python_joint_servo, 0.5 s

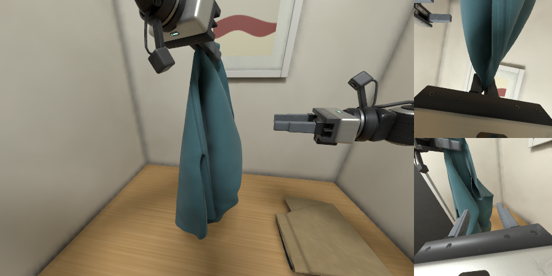R joints 123 62 -117 104 8 36 -85, 480 -111 448, 27 96 -9, 96 -27 0, 60. L joints 166 31 -128 103 -70 33 44, 484 54 592, 82 -44 -38, 47 88 0, 7. Torso joints 434. Base. Head 9 23. Camera 132 14 544, 91 14 -39, 15 -99 0
right.servo_j([2.151, 1.074, -2.046, 1.815, 0.148, 0.627, -1.487])
right.gripper.move(0.060)
left.servo_j([2.898, 0.539, -2.236, 1.802, -1.230, 0.579, 0.774])
left.gripper.move(0.007)
torso.move(0.434)
base.move(0.000, 0.000, 0.000)
head.move(0.151, 0.402)

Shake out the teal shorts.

right.servo_j([2.120, 1.065, -2.003, 1.892, 0.178, 0.483, -1.510])
right.gripper.move(0.057)
left.servo_j([2.898, 0.539, -2.234, 1.800, -1.228, 0.582, 0.772])
